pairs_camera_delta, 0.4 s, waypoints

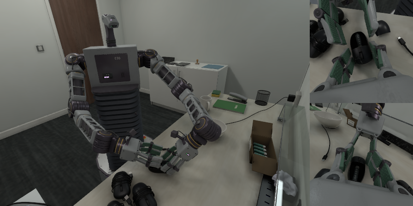R 10 221 640, 96 28 7, -5 42 -91, 56. L 55 259 653, -61 70 37, 6 -42 90, 54. Camera 544, -4 -91 -42

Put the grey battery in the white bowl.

R: position x=+2 y=+14 z=+1 grip=-41 | L: position x=+0 y=+4 z=+2 rotation rx=+0.1 ry=+0.0 rz=-0.2 grip=-8
